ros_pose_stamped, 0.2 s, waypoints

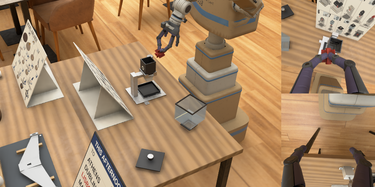R 260 -122 81, 19 0 -98, -1 100 0, 120, tips 0 -69 146, 0 68 146. L 536 228 276, 49 -1 -87, 27 -95 16, 0, tips 0 7 146, 0 -7 146. Base. Camera 1273 1507 1171, -34 -70 -63, -90 45 -1
right_pose: {position: {x: 0.2601, y: -0.1216, z: 0.0806}, orientation: {x: -0.007, y: 0.995, z: 0.001, w: 0.096}}
right_gripper: {position: 0.1203}
right_thumb: {thumb_x: 0.0000, thumb_y: -0.0686, thumb_z: 0.1463}
right_index: {index_x: 0.0000, index_y: 0.0682, index_z: 0.1463}
left_pose: {position: {x: 0.5358, y: 0.2280, z: 0.2763}, orientation: {x: 0.955, y: 0.155, z: 0.248, w: 0.043}}
left_gripper: {position: 0.0000}
left_thumb: {thumb_x: 0.0000, thumb_y: 0.0065, thumb_z: 0.1455}
left_index: {index_x: 0.0000, index_y: -0.0071, index_z: 0.1462}
base: {forward: 0.0000, left: 0.0000, turn_left: 0.000}

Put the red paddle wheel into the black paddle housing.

right_pose: {position: {x: 0.2601, y: -0.1217, z: 0.0807}, orientation: {x: -0.007, y: 0.995, z: 0.001, w: 0.095}}
right_gripper: {position: 0.1204}
right_thumb: {thumb_x: 0.0000, thumb_y: -0.0686, thumb_z: 0.1464}
right_index: {index_x: 0.0000, index_y: 0.0683, index_z: 0.1462}
left_pose: {position: {x: 0.5498, y: 0.2236, z: 0.2729}, orientation: {x: 0.962, y: 0.038, z: 0.269, w: 0.016}}
left_gripper: {position: 0.0001}
left_thumb: {thumb_x: 0.0000, thumb_y: -0.0082, thumb_z: 0.1383}
left_index: {index_x: 0.0000, index_y: 0.0149, index_z: 0.1345}
base: {forward: -0.0002, left: -0.0002, turn_left: 0.000}
